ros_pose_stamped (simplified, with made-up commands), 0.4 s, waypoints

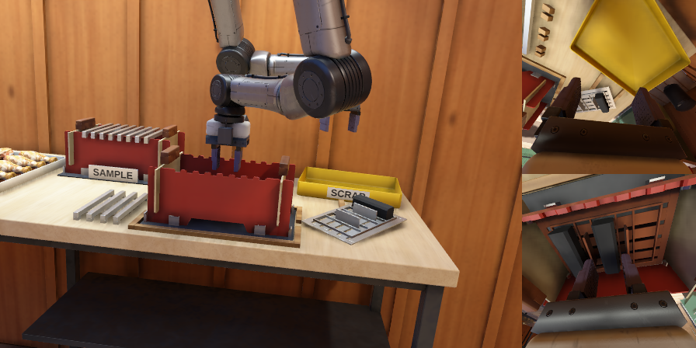R 57 40 977, 0 0 -100, 91 -40 0, 40. L 428 203 1049, 0 0 -100, 100 0 0, 81. Base. Camera -192 -949 1219, 31 92 -25, 95 -30 7
right_pose: {position: {x: 0.0567, y: 0.0397, z: 0.9766}, orientation: {x: 0.838, y: 0.546, z: 0.000, w: 0.001}}
right_gripper: {position: 0.0396}
left_pose: {position: {x: 0.4285, y: 0.2034, z: 1.0491}, orientation: {x: -0.707, y: -0.707, z: -0.003, w: 0.001}}
left_gripper: {position: 0.0813}
base: {forward: 0.0000, left: 0.0000, turn_left: 0.000}

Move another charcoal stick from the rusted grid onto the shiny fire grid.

right_pose: {position: {x: 0.0568, y: 0.0408, z: 0.9245}, orientation: {x: 0.840, y: 0.542, z: -0.002, w: -0.002}}
left_pose: {position: {x: 0.4291, y: 0.2034, z: 1.0492}, orientation: {x: -0.707, y: -0.707, z: -0.003, w: 0.000}}
base: {forward: -0.0001, left: 0.0000, turn_left: 0.000}
